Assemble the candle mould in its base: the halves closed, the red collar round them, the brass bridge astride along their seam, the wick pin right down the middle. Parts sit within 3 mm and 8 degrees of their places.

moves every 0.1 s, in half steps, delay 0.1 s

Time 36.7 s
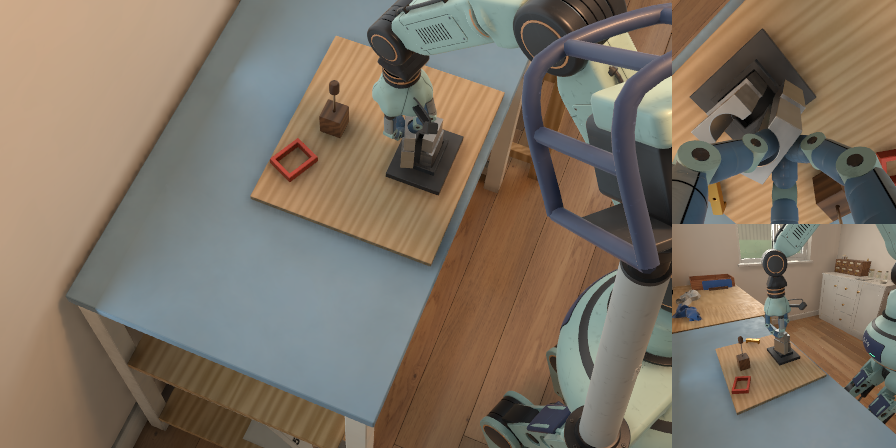C562 R517866494506600498401506511001t500488646i504504645m494504645e559743451

R509508519502518500500
hold
hold
hold
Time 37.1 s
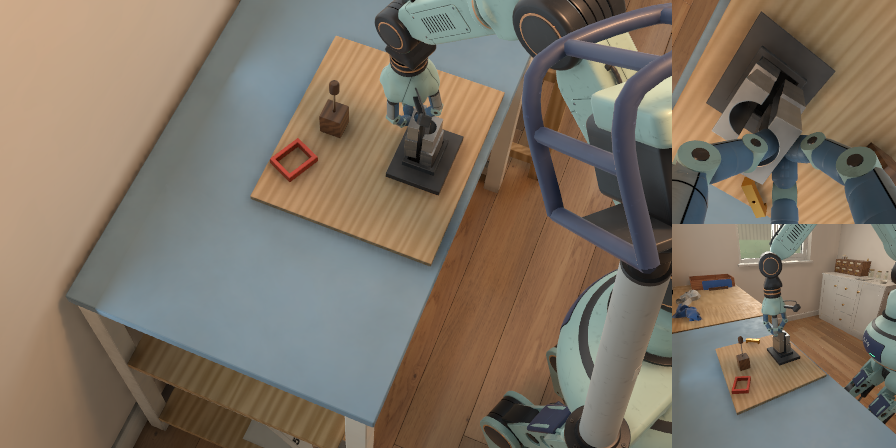C562 R519867499506600499404506529001t500488646i504504645m494504645e559745454

R502500500500500500500
R504500499500502500500
R504500499500504500500
R506502497500506500500
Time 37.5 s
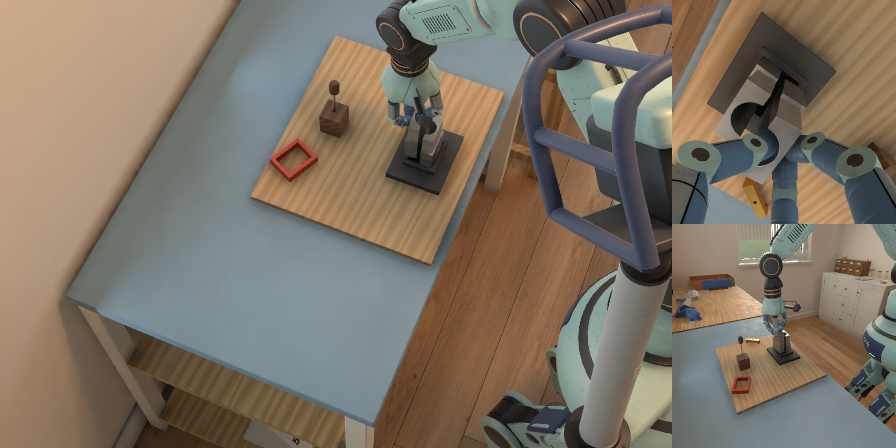C562 R520867499506600499405506530001t500488646i504504645m494504645e560745454

R508502497500508500500
R510502498500508500500
R508502499500506500500
R506502499500506500500
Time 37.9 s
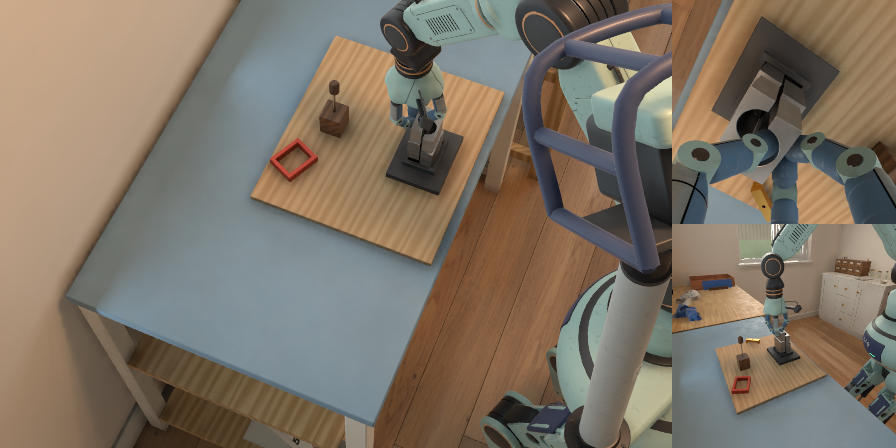C562 R521868499506600499406506534001t500488646i504504645m494504645e560745454

R504502499
R502504500
R500508498
R500508498
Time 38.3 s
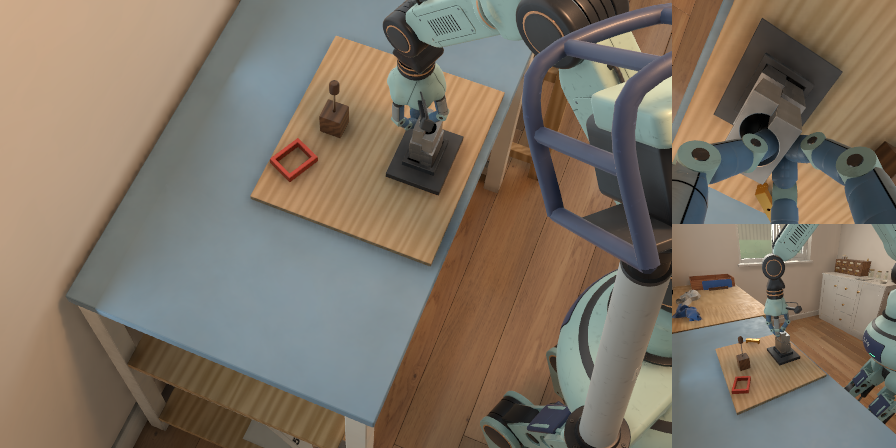C562 R522869499505600499407506537001t500488646i504504645m494504644e560745454

R500510500
R500498502
hold
hold
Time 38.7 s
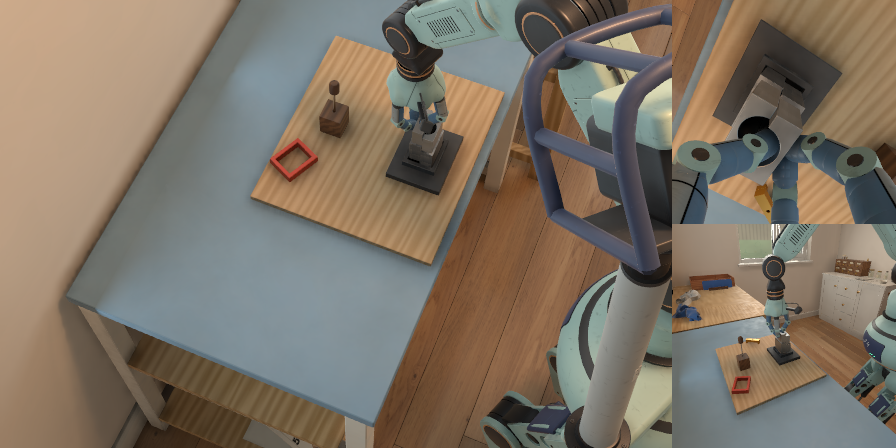C562 R522869499506600499407506537001t500489646i504505645m494505644e560745454

hold
hold
hold
R500498500
R500496500
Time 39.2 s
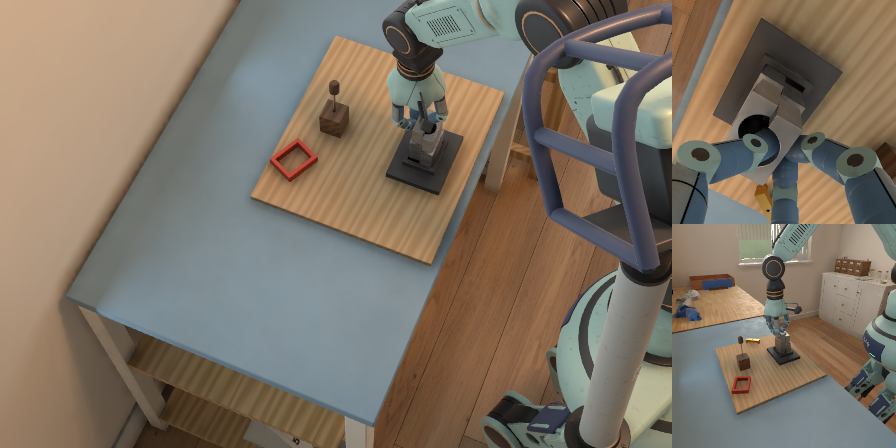C562 R522869499506600499407506537001t500489646i504505645m494505644e560745454

R500494500
R500492500
R500492500498502500500
R500496500496502503500
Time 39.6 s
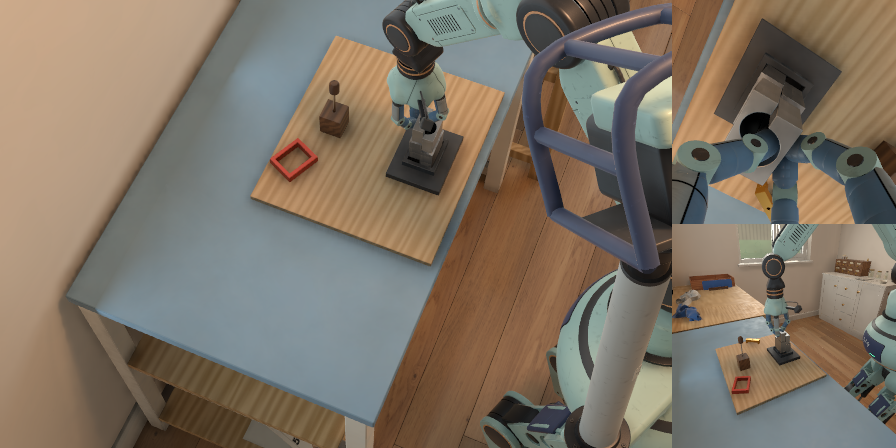C562 R522868499506600499407506537001t500489646i504505645m494505644e560744454

R502500500494500503500
R502502498494500503500
R500502498494500503500
R500504500
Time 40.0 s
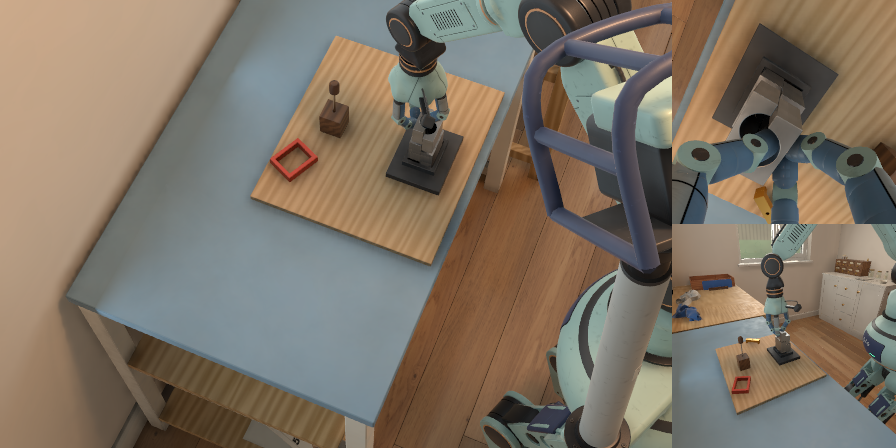C562 R522868498503600495407505537001t500489646i504505645m494505644e561745455

R500506500
R500508500
R500510500
R500510500
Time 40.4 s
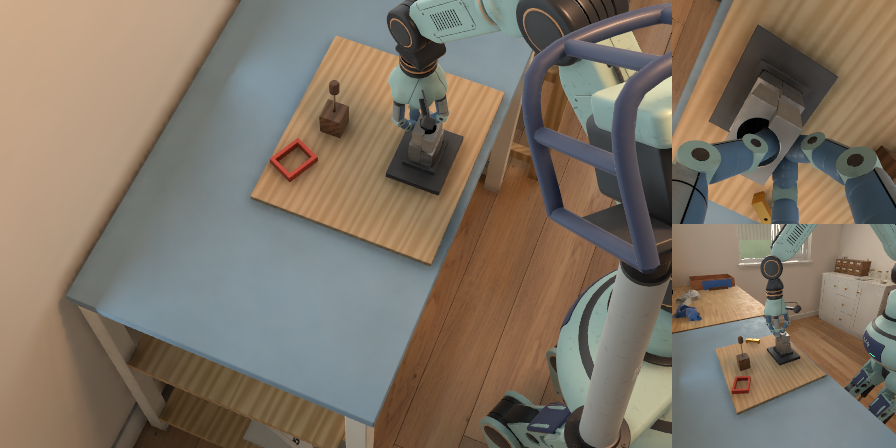C562 R522870498503600494407505537001t500489646i504505645m494505644e561746456

R500508500
R500508500
R500508500
R500506500
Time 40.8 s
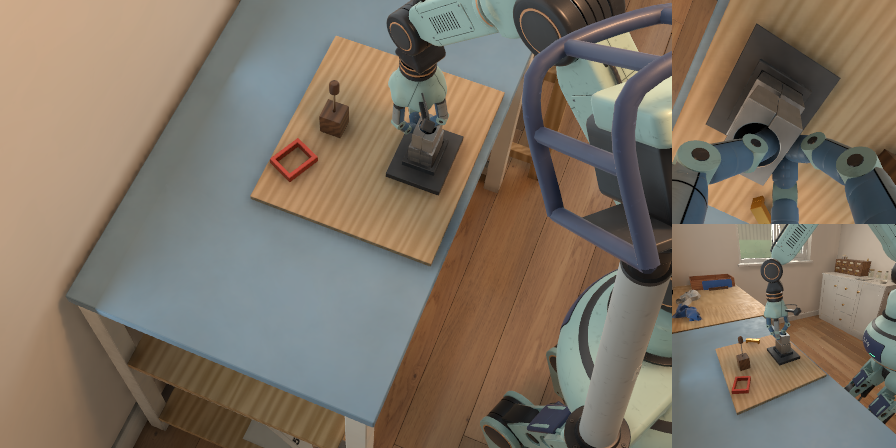C562 R522872498503600494407505537001t500489646i504505645m494505644e560747457

R500504500
hold
R500498500
hold
R500500500
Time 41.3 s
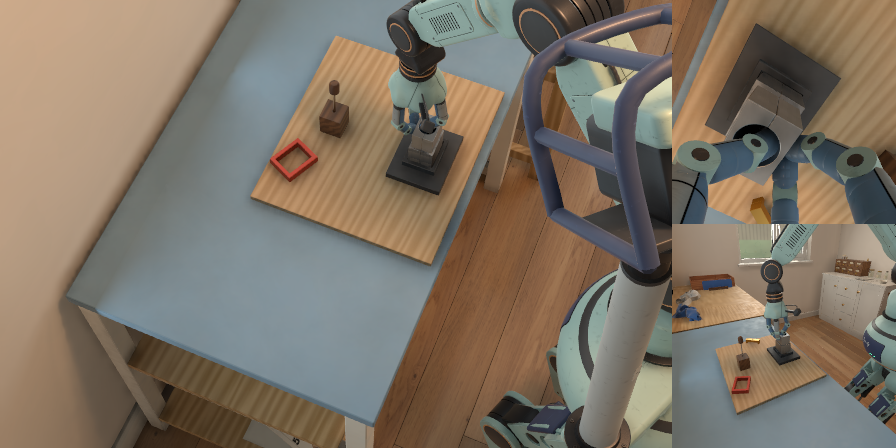C562 R522873498503600494407505537001t500489646i504505645m494505644e560747457

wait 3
R500500500500502500500t500514493i486490489m514491490
Rt500505498i495496497m505497497
Rt500499500i501500500m499500500
Rt500497500i502501500m497501500
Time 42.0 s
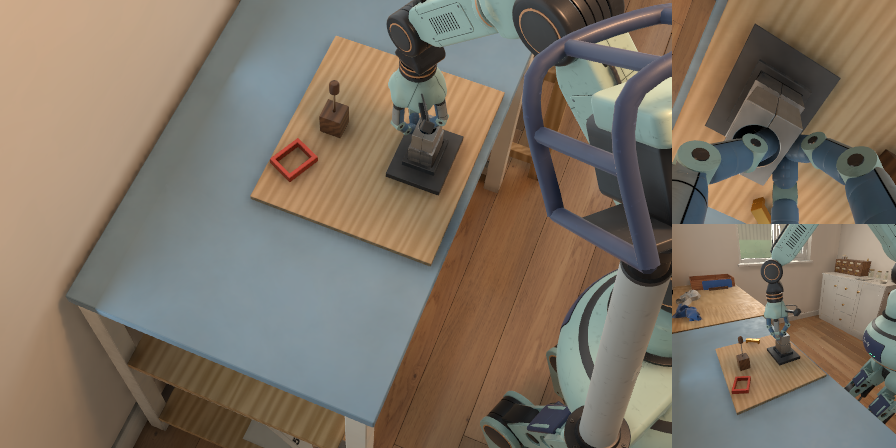C562 R522873498503600494408505538002t500488646i505505646m494505644e560747457

Rt500496500i503502500m497501500
R502500500
R502492500t500499500
R500480500500502500500t500499499i506502500m497501500
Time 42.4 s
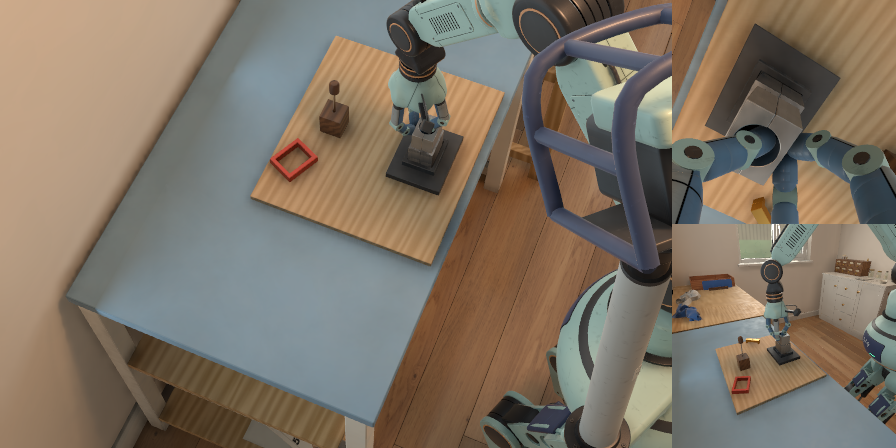C562 R522873498503600494408505538009t500484647i507507646m491506645e560747457

R492470499500510500500t500499500i506502500m495502501
R480466500500522498500t500496500i509503500m492504501
R459476497502540498500t500495501i508503501m493504502
R442492494502558498500t500494500i507503501m494503501
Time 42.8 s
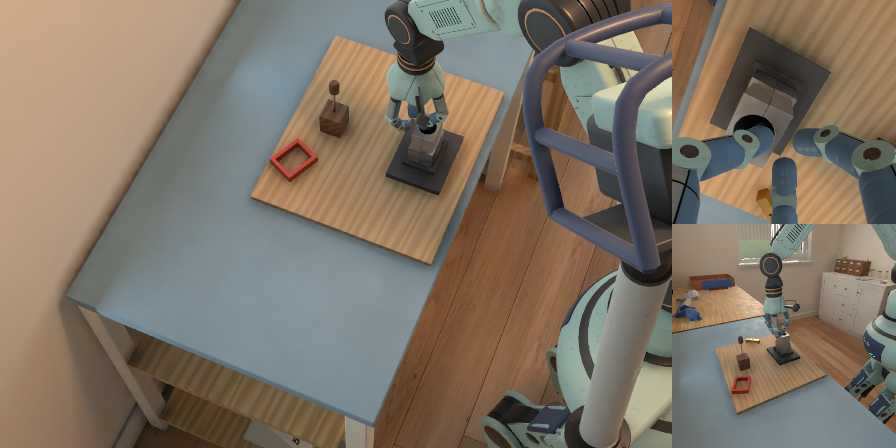C562 R520867498503600494411505545018t500482646i514509646m486509646e561745455

R434506494502570498500t500492500i507504501m493504501
R430512494502576498500t500495500m495503500
R430518496502578498500t500492500i508504500m492504500
R430520494502578498500t500495500i505502500m495503500
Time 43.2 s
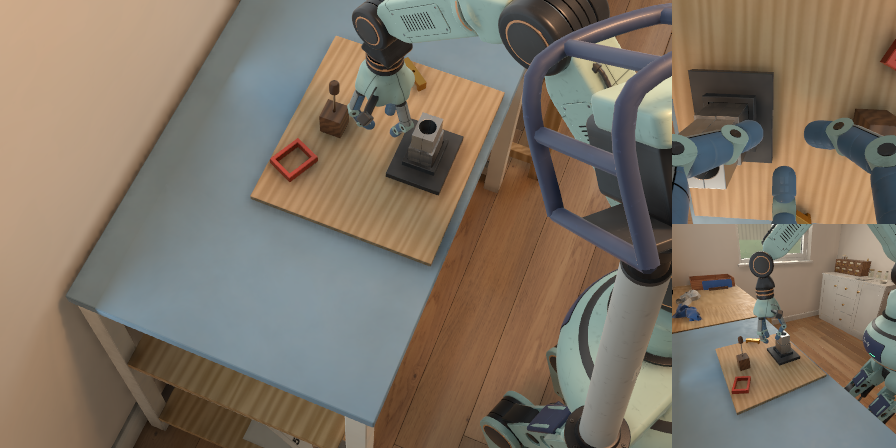C562 R506867497501600494443506582036t500474647i522513647m478513647e555749455

R430522494502578498500t500490500i509505500m491505500
R430524494504578499500t500495500i504503500m495503500
R430528494506578499500t500491500i508505500m492505500
R428532495506580497500t500495500i505503500m496503500
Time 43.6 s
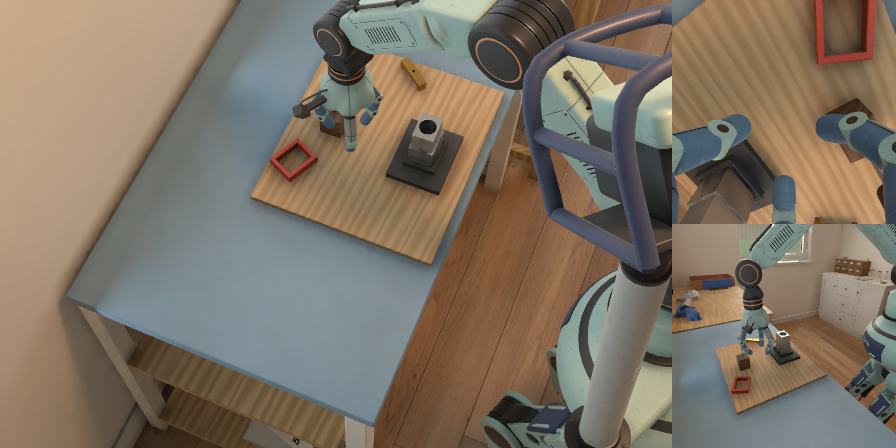C562 R491872496500600495498505600054t500465647i530517647m470517647e546758455

R426538493504580497500t500492500i507504500m493504500
R428542495506578499500t500496500
R438542495506568499500t500495500i505503500m495503500
R453538496504552501500
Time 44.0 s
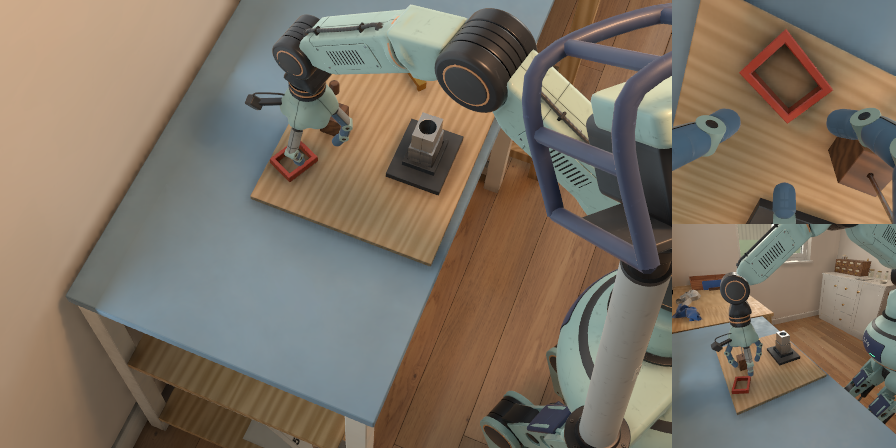C562 R475880495500600498555502584070t500457647i537521647m463522647e536771455

R473530499502530502500m498501500
R489520498502512500500
hold
R500502500
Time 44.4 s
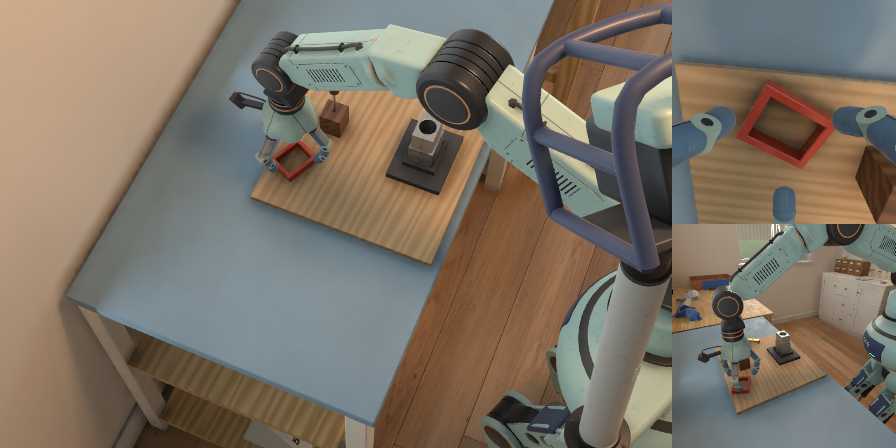C562 R468886494500600499574500567076t500454647i540523647m461523647e532779455

R500500502500500502500
hold
R500500500
hold
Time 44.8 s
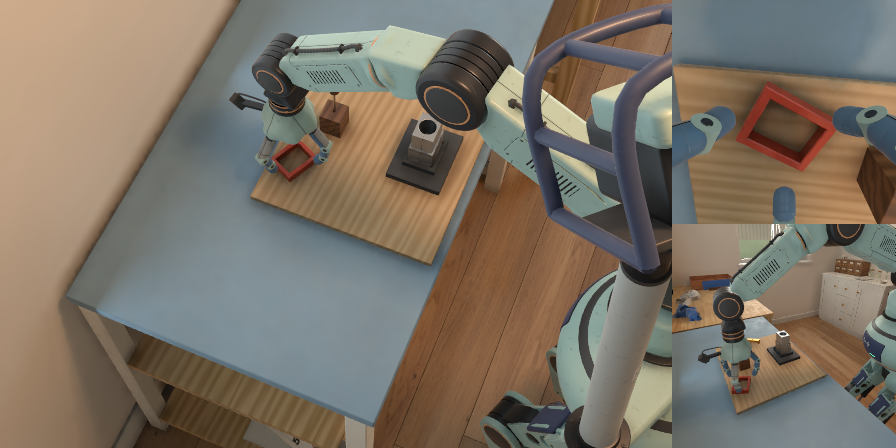C562 R468886494500600500574500567076t500454647i540523647m460523647e532779455

R498506500
R498514502
R498524502
R498526500t500505500i496497500m504497500
R500524500
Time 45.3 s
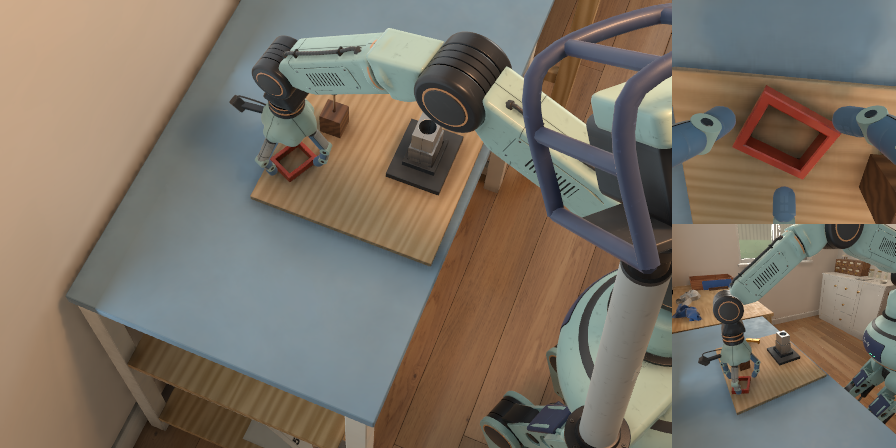C562 R468889494500600500574500567076t500454647i540523647m460523647e531781455

R500518500t500505500i496497500m504497500
Rt500505500i495497500m505498500
R500502500t500505500i495498500m505498500
Rt500505500i495498500m505498500
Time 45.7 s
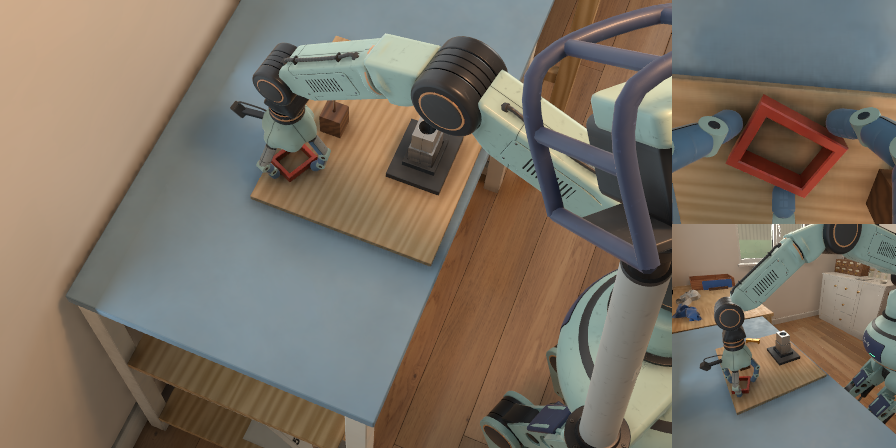C562 R468893495500600500574500567066t500459647i536520647m464520647e530784455

Rt500502499i496498499m503498499
Rt500507498i489494497m510494497
Rt500513496i482490494m517490494
Rt500515496i481489494m519490494
R500498500t500513496i481490494
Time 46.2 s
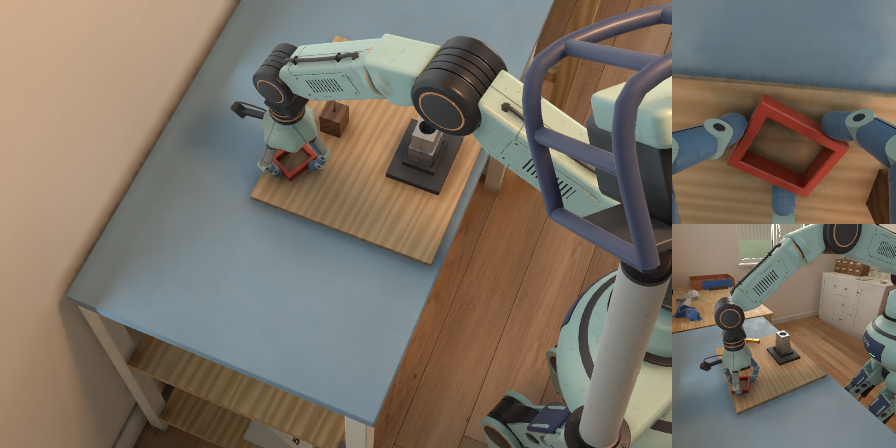C562 R468893494500600500574500567059t500463646i533519646m467518646e530784455

R502490500t500509497i480492493m519494494
R506478501500498500500i479493493m519495494
R522456500500494500500t500506498m520496494
R543440500500490500500
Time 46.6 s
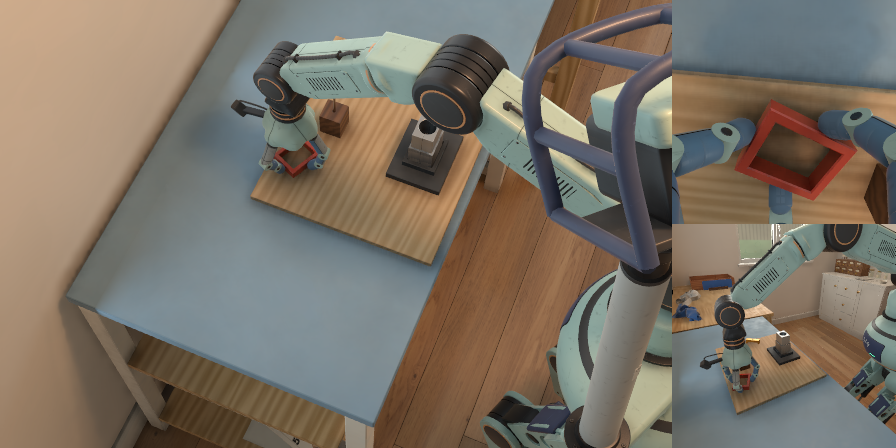C562 R468891494500600500574500567052t500470645i532516646m468515646e531782455

R563432501500484500500i479493493
R579432500500480498500i479494493m520497494
R589436500498478498500
R596444501498478498500
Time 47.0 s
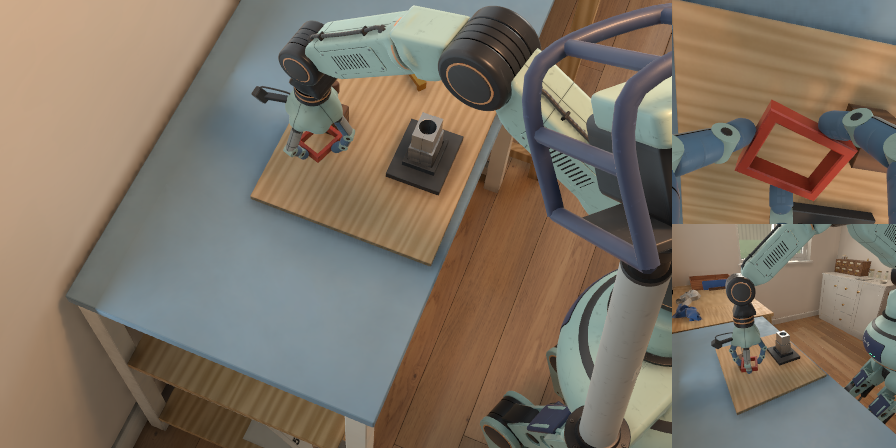C562 R481877495499600501566500575052t500470645i532517646m469515646e540764454

R600452502500478498500t500505499m520497494
R600458502500478498500i479494494
R604468502500478498500m521498494
R604480502500478498500
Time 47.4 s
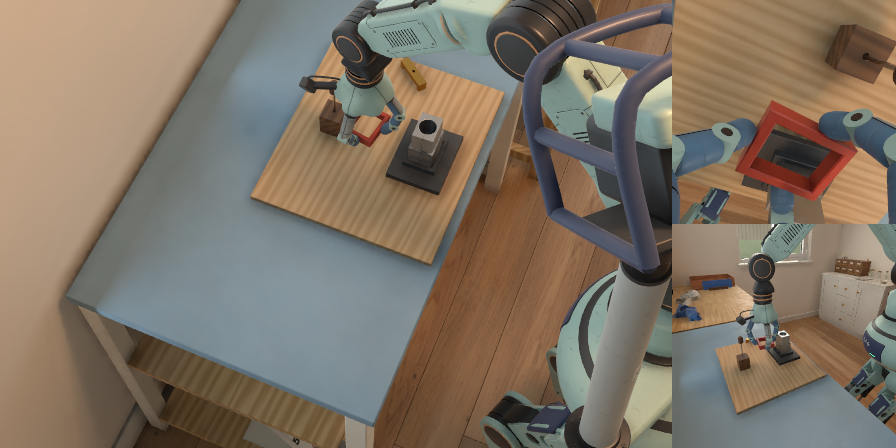C562 R499868495499600500554500584051t500470645i532517646m469516646e554748452

R598492501498482498500t500504499i479495494
R581502500498486498500m520498494
R551508501500490498500
R525510502t500503499i478495493
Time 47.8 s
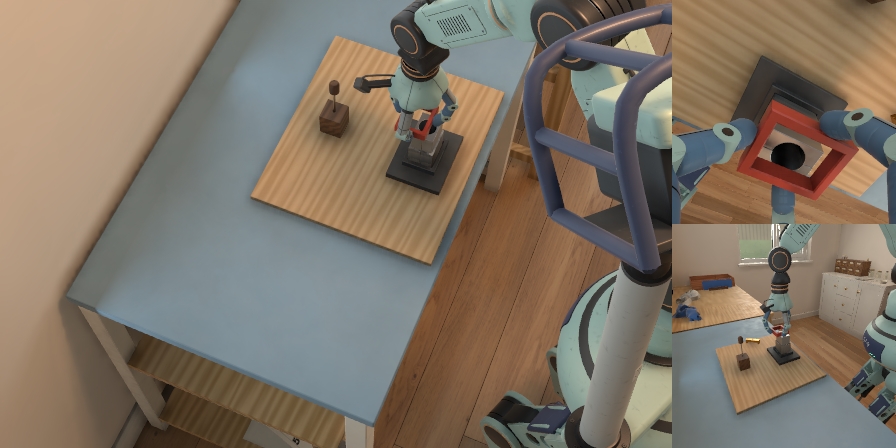C562 R522864495499600500541500591052t500470645i533517646m469517646e564739450

R508506501
R502502500m521498494
Rt500502499
Ri478496493
hold
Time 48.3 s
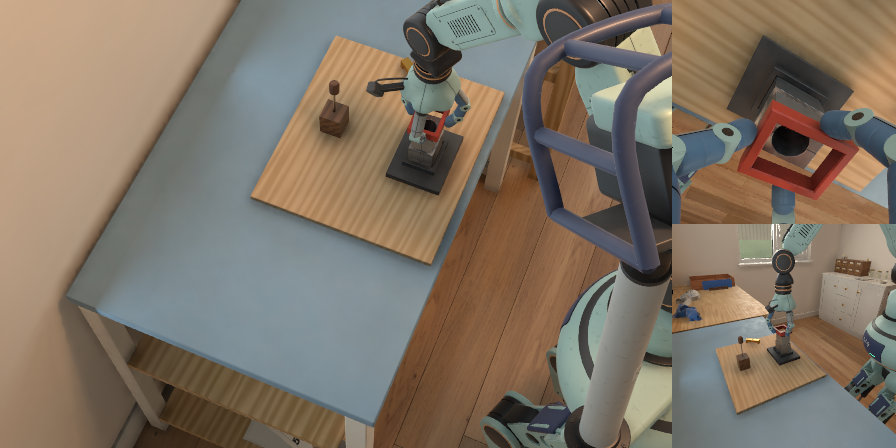C562 R526866495500600500539500592053t500470645i533518646m469517646e565739451

R500502498502502500500t500502500i477496493
R499504496504502501500
R499504494504504501500
R499504494504504501500i477497493
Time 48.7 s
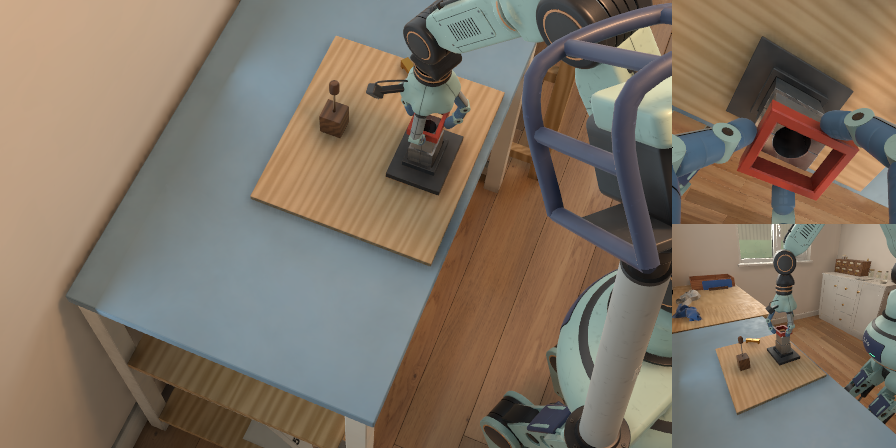C562 R526866495500600502540498592053t500470645i533518646m469517646e565739450

R499506496504502501500
R500508498502502500500t500501500
R500510500
R500510502
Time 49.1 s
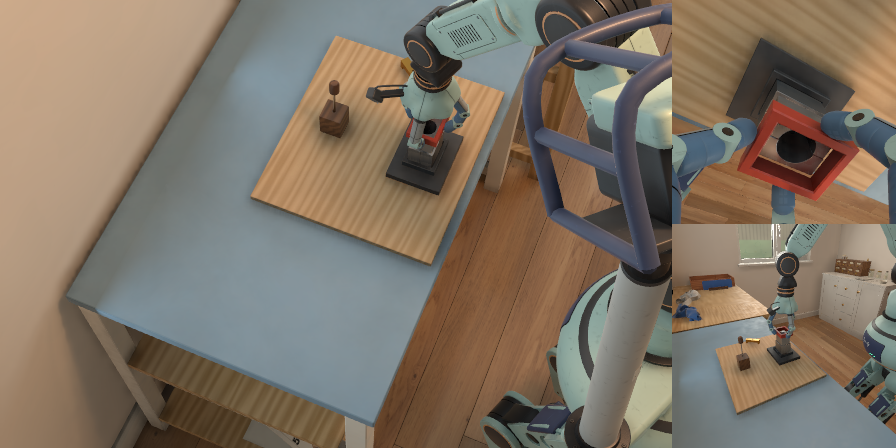C562 R525868494500600504542497591053t500470645i533518646m469517646e565739450

R500510500
R500510500
R500510500
R500510500
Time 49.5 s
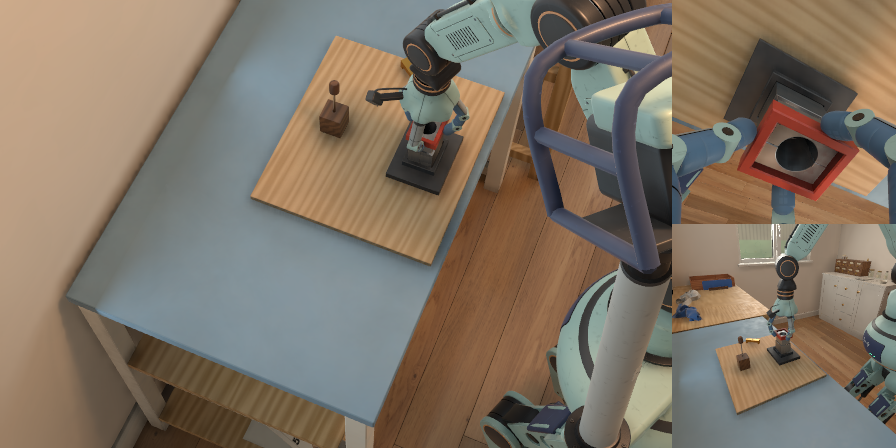C562 R525870494500600504542497591053t500470645i533518646m469517646e564740451

R500512500
R500512500
R500512500
R500510500i477497493
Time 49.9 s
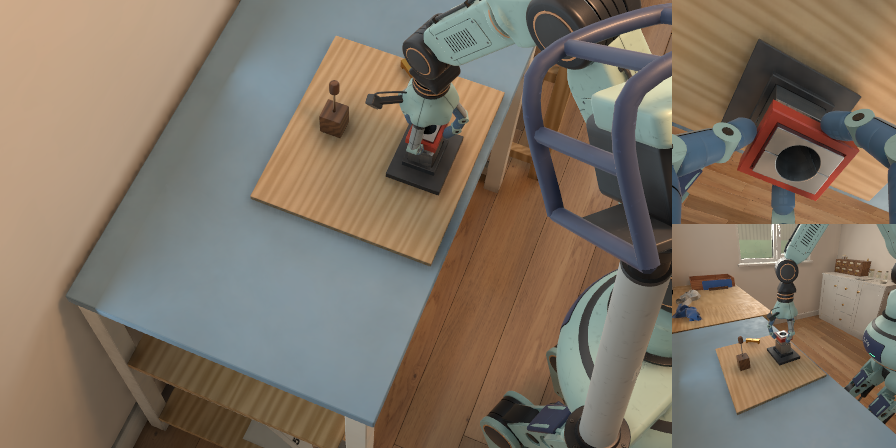C562 R525872494500600504542497591053t500470645i533518646m469517646e563741452

R500510500
R500510500
R502512500
R502512500
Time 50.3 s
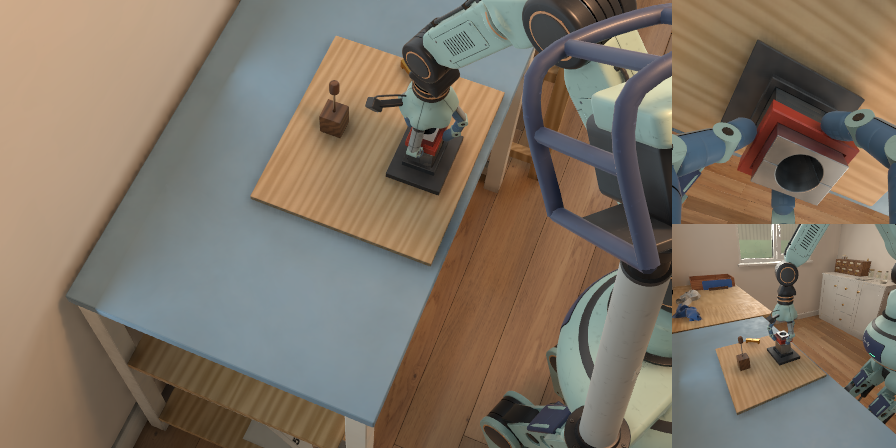C562 R525875494500600504542497591053t500470645i533518646m469517646e562743453

R500510500
R500510500
R500508500
R500506500
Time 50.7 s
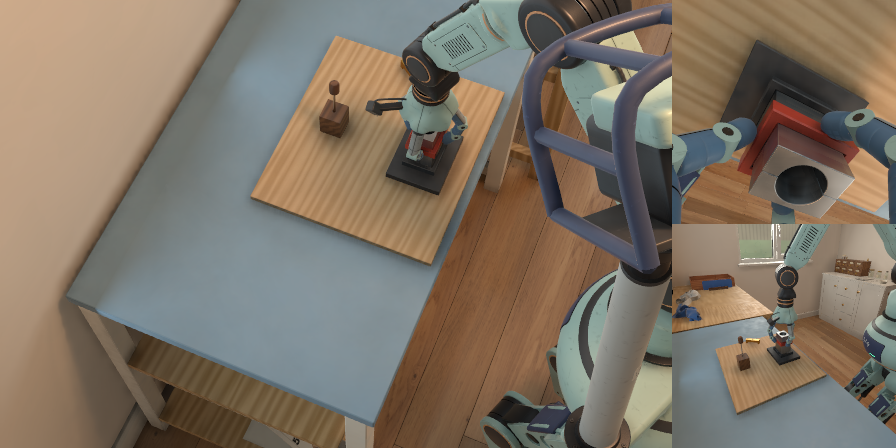C562 R525877494500600504542497591053t500470645i533518646m469517646e561744454

R500500500
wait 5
Rt500501500i486495496m513496497
Rt500501500i496499500m503500500
Rt500498500i501501500m499501500
Rt500496500i503503500m497502500
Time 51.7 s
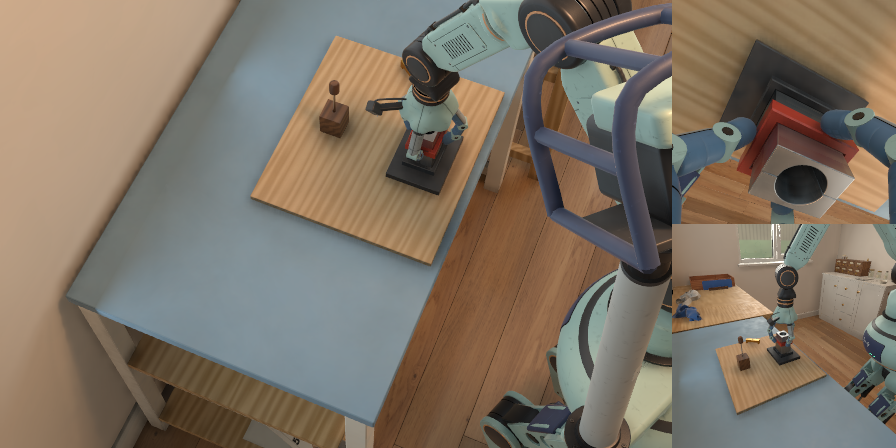C562 R525877494500600504542497591054t500470646i534518647m468517646e561744454

Rt500491500i505504500m495504500
R500500500t500491501i505504500m495504500
R500490500i502502500m498502500
R500478500t500497500i498500500
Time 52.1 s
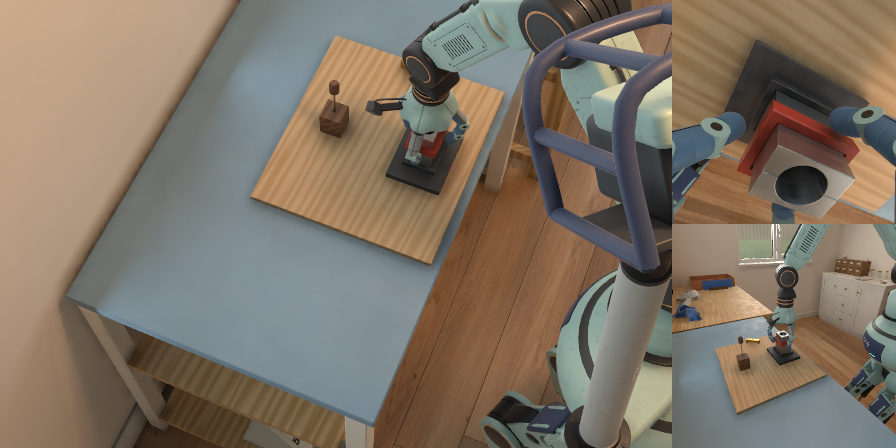C562 R525877494500600504542497591068t500461646i539522647m463521646e561744454

R500460500t500498500
R501446504500502500500t500501500i496498500m502499500
R499442518500508500500t500504499i496497499m505498499
R498448535498514500500t500504500i496498500m504498500
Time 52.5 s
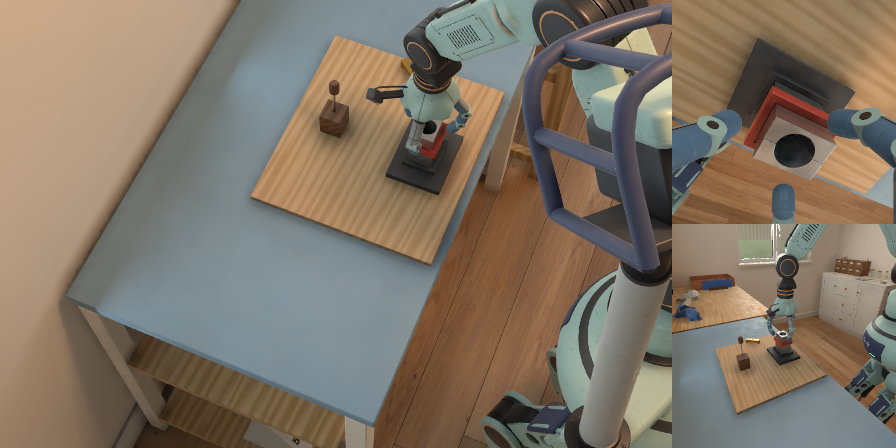C562 R526867495500600504543497590067t500459646i536521647m464520646e564740450

R497470560498522500500t500504500i496497500m504498500
R497494582498530500500t500500501i498499500m501499500
R496520592498532500500t500506499i492495498m507496499
R497534596498534500500t500510500i492495500m508495500
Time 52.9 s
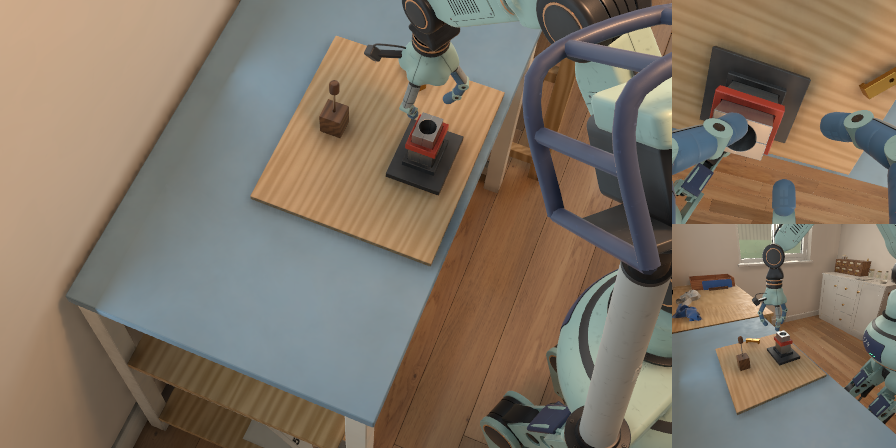C562 R525862509500600502559498581058t500463646i532518646m468518646e566741454

R497542594500534500500t500503500i496498500m503498500
R496546592500534500500t500506498i492496498m507496498
R497554586500532500500t500504501i497498501m503499501
R497560576500528500500t500503501
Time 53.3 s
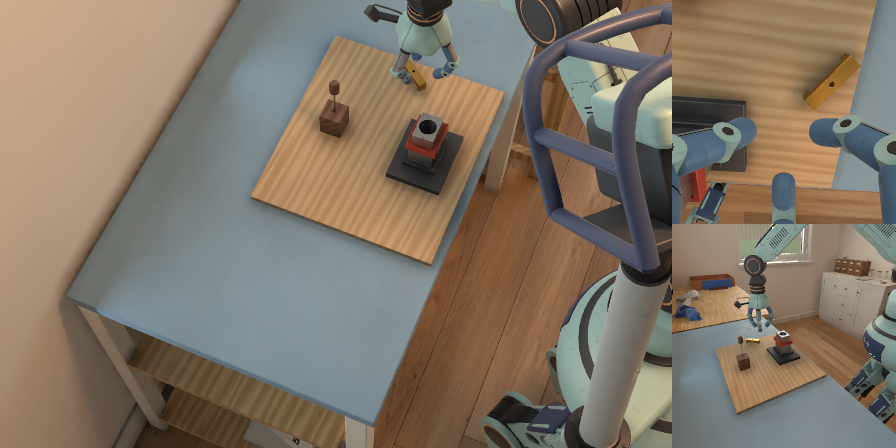C562 R524871529500600500577499564040t500471645i523513645m476514645e562755468

R497564560500524502500t500502501i498499501m501499501
R498560543500518502500t500503500m503498500
R500544522502510500500t500504499i495497498m504497499
R499524508502504500500t500502500i499499500m502499500
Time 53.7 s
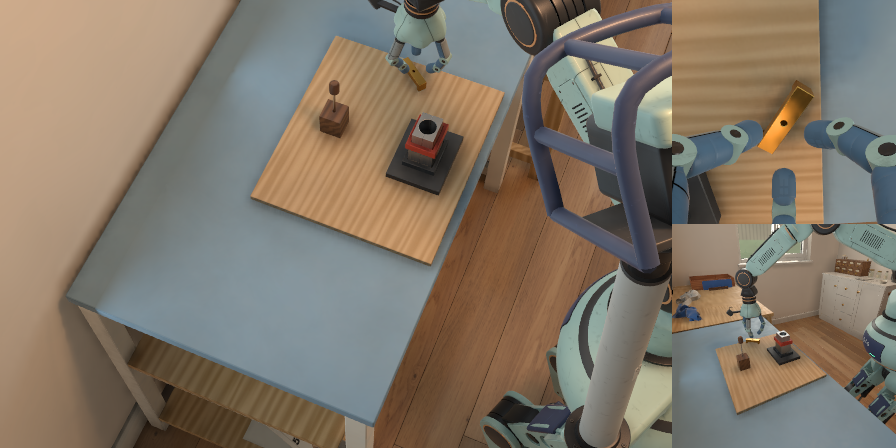C562 R524883540500600499586500551035t500474647i521512646m477513646e560771478

R498510502t500505498i494496498m505497498
Rt500499501i501501501m499501501
Rt500499501m499500501
hold
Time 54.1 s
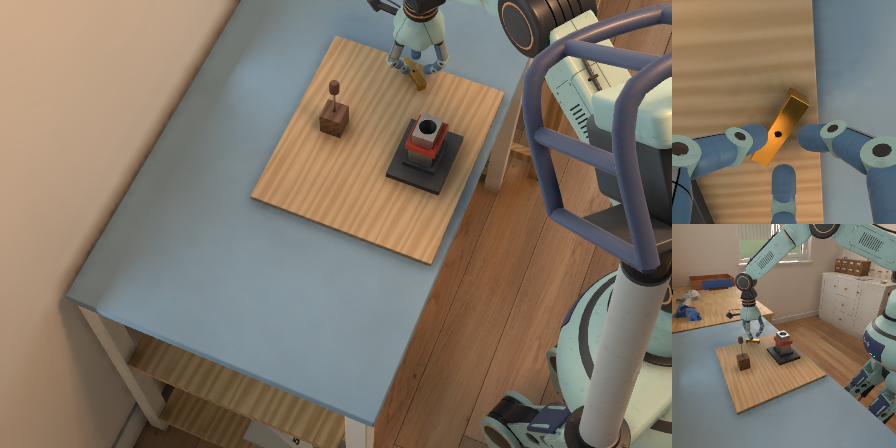C562 R524886541500600500587500550028t500477646i518510646m480511646e560774479

hold
R500506500
R502512500
R502518500
R500520500t500506500i496497500m505498500
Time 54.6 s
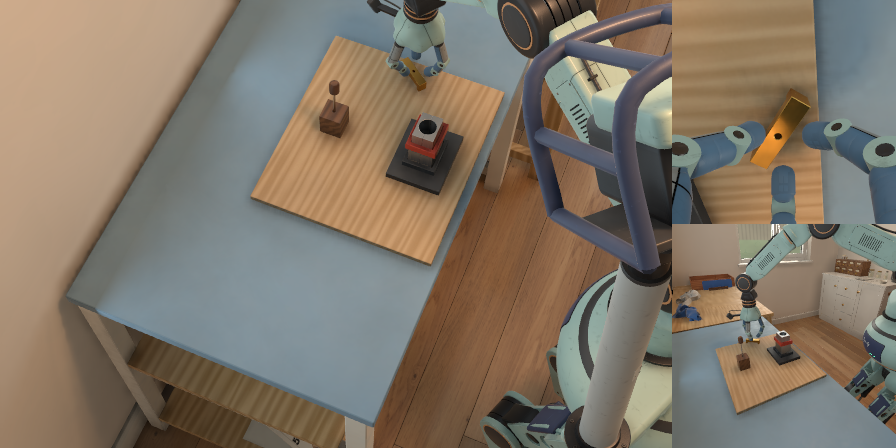C562 R524887541500600500587500550031t500476647i520512646m479511647e560774479

R500518500
R500514500t500506500i496497500m505498500
R500508500t500500499i495497500m505497500
Rm500499500
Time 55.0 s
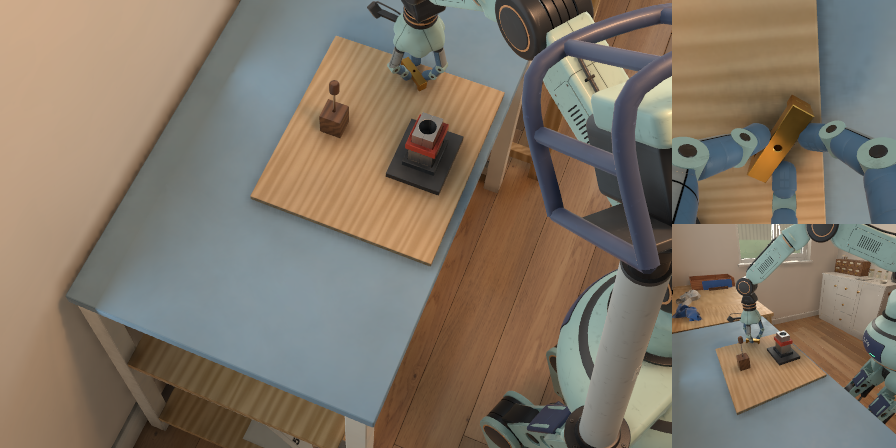C562 R524891541500600500587500550023t500480647i517510647m483510647e559777480

Ri495497499
Rt500503499i498498499m502498499
Rt500507498i496496497m507495497
Ri496496497m508495497
